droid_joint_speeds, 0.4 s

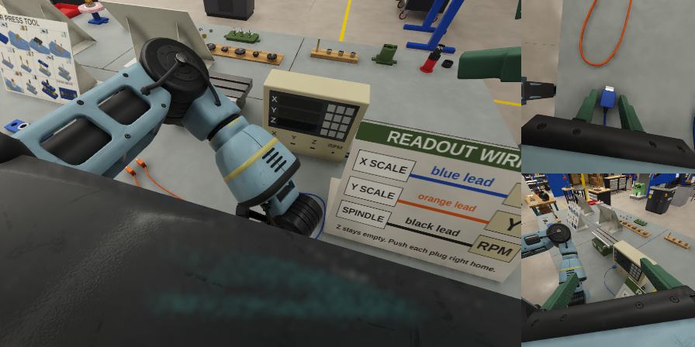R joints 80 48 -26 134 -91 78 17, 354 -125 492, 52 74 -44, 85 -50 16, 110. L joints 97 4 -127 113 -99 81 12, 273 98 18, 6 43 -90, 99 -16 -1, 38. Torso joints 520. Base. Head 17 54. Camera 77 22 575, 57 18 -80, 30 -95 0

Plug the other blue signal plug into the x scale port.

[0.00, 0.00, 0.00, 0.00, 0.00, 0.00, 0.00, 0.00, 0.00, 0.00, 0.00, -0.01, 0.00, 0.00, -0.01, 1.00, 0.000, 0.000, 0.000, 0.000, 0.00, 0.00]
